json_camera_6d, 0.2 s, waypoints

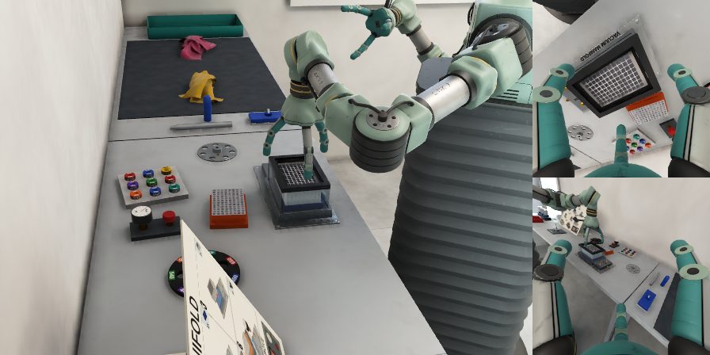R 278 -430 1544, -67 42 -62, -70 -8 71, 142, tips 0 -82 147, 71 41 147, -71 41 147. L 76 -48 1189, -3 87 49, 18 49 -85, 140, tips 0 78 147, 67 -39 147, -67 -39 147. Base. Camera 683, 2 -87 -50
{"right": {"position": [0.278, -0.430, 1.544], "rotation": [-0.249, -0.905, -0.346, -0.701, -0.078, 0.709], "gripper": 0.142, "thumb": [0.000, -0.082, 0.147], "index": [0.071, 0.041, 0.147], "middle": [-0.071, 0.041, 0.147]}, "left": {"position": [0.076, -0.048, 1.189], "rotation": [0.984, -0.063, 0.167, 0.176, 0.490, -0.854], "gripper": 0.140, "thumb": [0.000, 0.078, 0.147], "index": [0.067, -0.039, 0.147], "middle": [-0.067, -0.039, 0.147]}, "base": [0.000, 0.000, 0.000]}

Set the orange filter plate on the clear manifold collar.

{"right": {"position": [0.279, -0.430, 1.544], "rotation": [-0.248, -0.905, -0.346, -0.701, -0.079, 0.708], "gripper": 0.142, "thumb": [0.000, -0.082, 0.147], "index": [0.071, 0.041, 0.147], "middle": [-0.071, 0.041, 0.147]}, "left": {"position": [0.045, -0.072, 1.164], "rotation": [0.987, -0.055, 0.151, 0.159, 0.491, -0.857], "gripper": 0.140, "thumb": [0.000, 0.078, 0.147], "index": [0.068, -0.039, 0.147], "middle": [-0.068, -0.039, 0.148]}, "base": [0.000, 0.000, 0.000]}
